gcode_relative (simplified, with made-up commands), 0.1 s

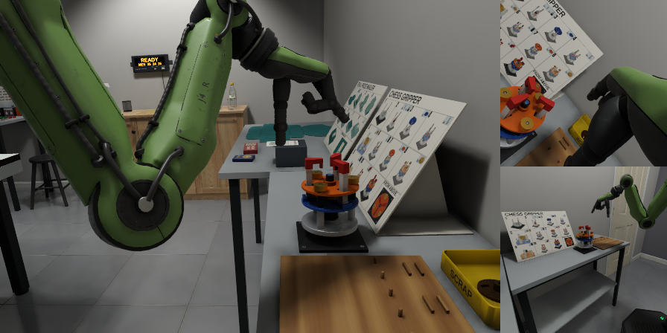R 469 -275 250, 16 -17 -97, 93 -30 21, 72, tips 16 -12 123, 15 106 124, 6 43 74, -10 40 66. Base. Camera 53 -676 352, 56 78 -27, 80 -59 -5

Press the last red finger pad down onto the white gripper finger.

M2
